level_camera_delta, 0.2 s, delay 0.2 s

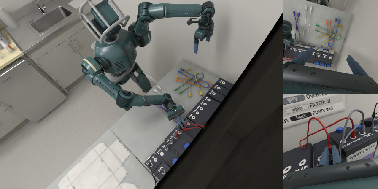R 86 935 354, 44 19 -88, -90 2 -44, 11. L 235 665 742, 0 100 0, 72 0 70, 110. Base. Camera 1039, -16 82 54, 98 19 0

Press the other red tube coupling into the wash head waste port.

R499536506508499504489 L502502498500500500500 B500500500
